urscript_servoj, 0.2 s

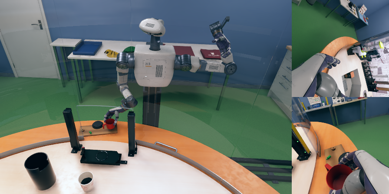R joints -32 8 -19 132 -60 -93 143, 305 -311 868, 68 -28 -68, -39 -92 -1, 61, tips 15 8 124, 21 83 125, 4 84 125, -13 80 122, -28 81 109. L joints -30 78 130 132 112 -115 147, 218 397 1429, 85 -51 -12, -38 -77 51, 96, tips 15 12 123, 21 -106 124, 4 -106 125, -13 -107 122, -28 -104 102. Torso joints 756. Base. Camera 1372 -43 1823, -83 -1 -56, -2 100 2
servoj([-0.5654, 0.1466, -0.3361, 2.3040, -1.0509, -1.6318, 2.4958]) # right
rq_move(92) # right
set_thumb([0.015, 0.008, 0.124]) # right
set_index([0.021, 0.083, 0.125]) # right
set_middle([0.004, 0.084, 0.125]) # right
set_ring([-0.013, 0.080, 0.122]) # right
set_little([-0.028, 0.081, 0.109]) # right
servoj([-0.5303, 1.3530, 2.2652, 2.2983, 1.9500, -2.0132, 2.5576]) # left
rq_move(0) # left
set_thumb([0.015, 0.012, 0.123]) # left
set_index([0.021, -0.106, 0.124]) # left
set_middle([0.004, -0.106, 0.125]) # left
set_ring([-0.013, -0.107, 0.122]) # left
set_little([-0.028, -0.104, 0.102]) # left
set_torso([0.756])
set_base([0.000, 0.000, 0.0000])

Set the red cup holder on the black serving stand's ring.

servoj([-0.4322, 0.2128, -0.3280, 2.2879, -0.9399, -1.6274, 2.3808]) # right
rq_move(131) # right
set_thumb([0.015, 0.022, 0.124]) # right
set_index([0.021, 0.075, 0.125]) # right
set_middle([0.004, 0.081, 0.125]) # right
set_ring([-0.012, 0.078, 0.122]) # right
set_little([-0.028, 0.080, 0.109]) # right
servoj([-0.5310, 1.3549, 2.2654, 2.2986, 1.9496, -2.0132, 2.5593]) # left
set_base([0.000, 0.000, -0.0001])
